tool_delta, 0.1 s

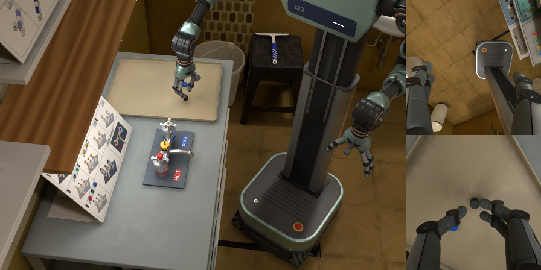R -76 1342 1376, 0 100 -1, -72 -1 -70, 20, tips 0 -19 146, 12 18 147, -12 18 147. L 477 1273 973, -1 100 2, -75 -2 66, 126, tips 0 75 145, 12 -74 147, -12 -74 147. Base. Camera 2244, 0 76 65, 100 1 0

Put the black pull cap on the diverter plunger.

R500500503500500500501t500500500i500500500m500500500 L500500500 B500500500
